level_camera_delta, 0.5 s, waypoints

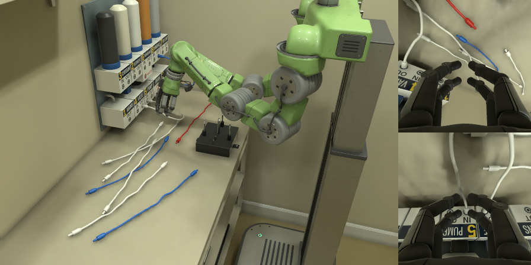R -165 768 1506, -48 86 15, -31 -1 -95, 13, tips 19 -15 146, 18 14 147, -18 13 146, -18 -14 146. L -141 717 1293, -30 95 -7, 27 2 -96, 12, tips 19 14 146, 18 -14 146, -18 -13 146, -18 13 147. Base. Camera 1691, 0 54 84, 100 -1 0

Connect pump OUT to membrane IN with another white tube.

R509474462486557485498t500501500i500500500m500500500r500500500 L422538399512459485499t500501500i500500500m500500500r500500501 B500500500
